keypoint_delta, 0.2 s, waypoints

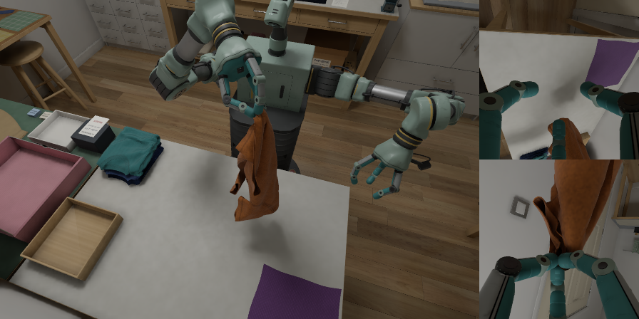R 33 334 360, 35 42 -84, 93 -24 27, 0, tips 0 -10 143, 7 3 143, -7 2 143. L 370 622 361, -31 90 -29, 33 -18 -93, 59, tips 0 38 147, 32 -19 147, -32 -19 146. Base. Camera 863, 0 81 59, 100 0 0

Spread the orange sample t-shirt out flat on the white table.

R500500500479505494522494506t500521486i472484476m528487477 L500500500502499496499501504t500500500i500500500m500500500 B500500500
